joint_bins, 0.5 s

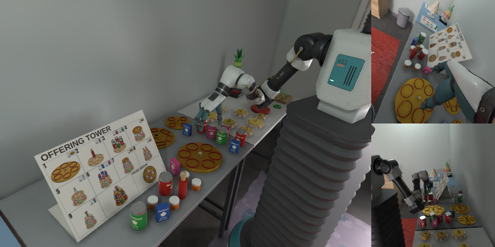R joints -4 30 135 23 -89 21, 391 -298 219, 0 1 -100, 100 0 0, 93, tips 15 -8 124, 24 99 126, 6 102 125, -10 40 66, -22 39 59. Torso joints 445. Base. Camera 967 359 721, -49 -71 -50, -84 54 6

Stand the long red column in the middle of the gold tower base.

188 48 59 76 126 59 130 128 141 129 128 118 128 128 115 128 128 128 128 128 128 128 128 128 128 128
